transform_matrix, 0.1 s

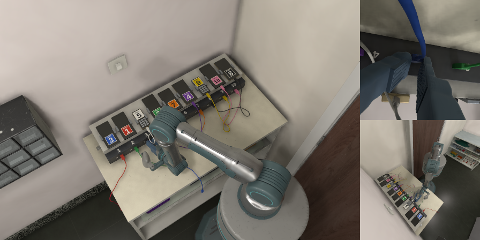R 590 204 846, 88 13 -46, -7 99 13, 14. Base. Camera -120 429 2403, 42 -24 -88, -55 -84 -3
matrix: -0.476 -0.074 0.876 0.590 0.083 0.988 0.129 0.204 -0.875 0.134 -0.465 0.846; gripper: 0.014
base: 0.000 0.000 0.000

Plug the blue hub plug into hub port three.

matrix: -0.475 -0.074 0.877 0.592 0.088 0.987 0.131 0.202 -0.876 0.139 -0.462 0.846; gripper: 0.000
